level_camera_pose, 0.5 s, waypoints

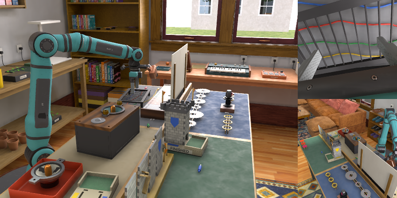R -88 518 1730, 0 100 0, 18 0 98, 110. Base. Camera 604, 0 32 95, 100 0 0
R478629683500600500518500598110 B500500500

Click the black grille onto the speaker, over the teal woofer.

R478641682500600500517500598110
